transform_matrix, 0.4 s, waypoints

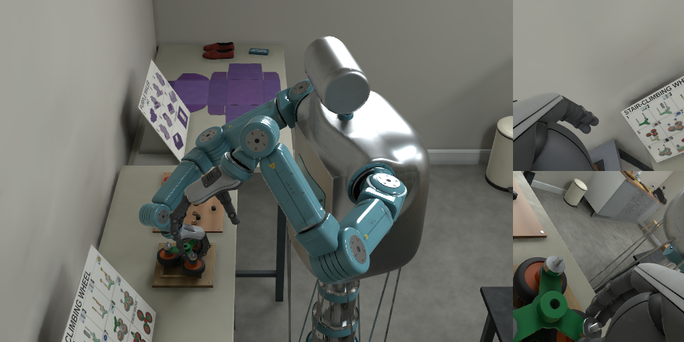R 411 -156 79, 0 0 -100, -99 -11 0, 23, tips 16 27 124, 24 65 125, 7 65 126. L 464 328 592, 0 0 -100, -100 0 0, 96, tips 15 12 123, 21 -106 124, 4 -106 125. Base. Camera 668 1327 1437, -24 -78 -58, -96 29 0
right matrix: 0.114 -0.993 0.003 0.411 -0.993 -0.114 -0.005 -0.156 0.005 -0.002 -1.000 0.079; gripper: 0.023; thumb: 0.016 0.027 0.124; index: 0.024 0.065 0.125; middle: 0.007 0.065 0.126
left matrix: 0.000 -1.000 0.000 0.464 -1.000 0.000 0.000 0.328 0.000 0.000 -1.000 0.592; gripper: 0.096; thumb: 0.015 0.012 0.123; index: 0.021 -0.106 0.124; middle: 0.004 -0.106 0.125
base: 0.000 0.000 0.000

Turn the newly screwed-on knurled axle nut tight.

right matrix: 0.046 -0.999 0.001 0.411 -0.999 -0.046 -0.006 -0.155 0.006 -0.001 -1.000 0.079; gripper: 0.006; thumb: 0.016 0.038 0.122; index: 0.023 0.059 0.124; middle: 0.006 0.059 0.124
left matrix: 0.000 -1.000 0.000 0.464 -1.000 0.000 -0.001 0.328 0.001 0.000 -1.000 0.592
